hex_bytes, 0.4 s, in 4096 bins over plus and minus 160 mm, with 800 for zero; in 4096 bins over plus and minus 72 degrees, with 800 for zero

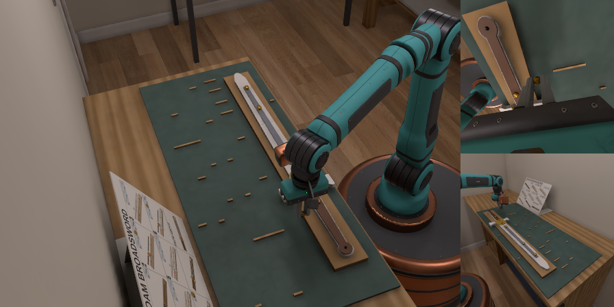R 131 1069 855, 0 100 1, -94 0 -33, 15. Base. Camera 1167, -4 70 71, 100 5 0

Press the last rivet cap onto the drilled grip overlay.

BC2593858800800800FF2800800800
